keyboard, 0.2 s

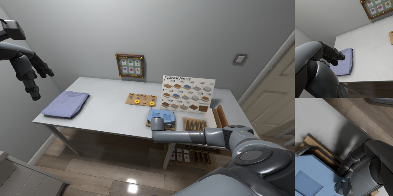R 99 709 470, 16 45 88, -4 89 -45, 14, tips 16 32 124, 25 62 125, 6 62 125, -13 40 66. L -317 196 272, 0 100 0, 37 0 -93, 96, tips 17 13 122, 29 -106 123, 6 -107 125, -18 -107 121. Base. Head -22 43. Camera 773, 0 69 73, 100 0 0

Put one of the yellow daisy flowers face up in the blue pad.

R> a1 r2 s9
